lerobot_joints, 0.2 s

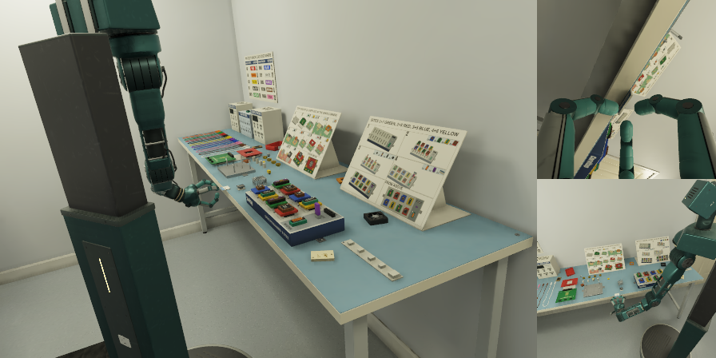R joints -52 18 51 -52 -76 106, 490 147 4, 79 -61 0, 0 0 100, 26, tips 0 -21 136, 18 11 137, -18 11 137. Torso joints 732. Base. Camera -610 -797 509, 80 50 -32, 49 -86 -11
{"j1.pos": -51.7, "j2.pos": 17.7, "j3.pos": 51.0, "j4.pos": -52.1, "j5.pos": -76.2, "j6.pos": 106.5, "grip.pos": 18, "thumb_x.pos": 0.0, "thumb_y.pos": -21.3, "thumb_z.pos": 136.3, "index_x.pos": 18.4, "index_y.pos": 10.6, "index_z.pos": 136.6, "middle_x.pos": -18.4, "middle_y.pos": 10.6, "middle_z.pos": 136.6, "t1.pos": 732.4, "forward.pos": 0.0, "left.pos": 0.0, "turn_left.pos": 0.0}

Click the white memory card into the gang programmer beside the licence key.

{"j1.pos": -50.3, "j2.pos": 17.7, "j3.pos": 50.9, "j4.pos": -52.4, "j5.pos": -75.1, "j6.pos": 105.7, "grip.pos": 18, "thumb_x.pos": 0.0, "thumb_y.pos": -21.5, "thumb_z.pos": 136.4, "index_x.pos": 18.8, "index_y.pos": 10.6, "index_z.pos": 136.9, "middle_x.pos": -18.3, "middle_y.pos": 10.8, "middle_z.pos": 136.9, "t1.pos": 732.4, "forward.pos": -0.1, "left.pos": 0.0, "turn_left.pos": 0.0}
